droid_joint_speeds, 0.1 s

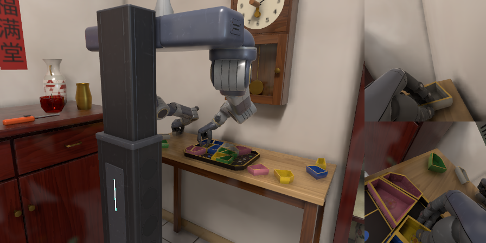R joints -20 63 -46 19 79 -71 -81, 516 148 30, -4 -2 -100, -27 96 0, 4, tips 15 37 125, 24 56 126, 6 55 125, -10 42 56, -22 42 51. L joints 17 54 -40 22 -26 -64 128, 679 452 22, 43 25 -87, 16 -97 -20, 1, tips 15 -38 125, 24 -54 126, 6 -55 127, -10 -41 66, -22 -40 59. Torso joints 597. Base. Camera -550 -532 452, 77 60 -22, 62 -79 1

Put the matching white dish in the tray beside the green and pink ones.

[0.01, -0.01, 0.00, 0.03, 0.00, 0.00, 0.01, 0.88, 0.000, 0.000, 0.000, 0.000, 0.017, 0.000, 0.000, 0.000, 0.000, 0.001, 0.005, 0.031, -0.003, -0.020, 0.041, 0.01, -0.01, 0.00, 0.02, 0.00, -0.01, 0.00, 1.00, -0.001, -0.064, -0.014, -0.006, 0.031, -0.005, 0.002, 0.020, -0.004, 0.000, 0.000, -0.016, 0.000, 0.000, 0.000, 0.000, 0.000, 0.000, 0.00]
